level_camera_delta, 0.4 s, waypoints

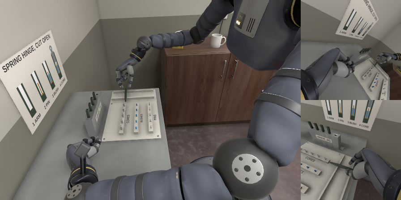R -134 454 762, 4 87 -50, -100 -1 -9, 8, tips 15 30 125, 15 63 126, 6 44 74, -10 41 66, -21 39 59. L -184 432 396, 31 34 89, 94 0 -33, 0, tips 14 -40 124, 22 -49 125, 4 -49 125, -12 -51 122, -28 -53 110. Base. Camera 499, -2 58 81, 100 3 0

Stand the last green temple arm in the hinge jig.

R499524500500500500501t500500500i499500500m500500500r500500500l500500500 L500500500t501496499i500498500m500500499r500500500l500500500 B500500500
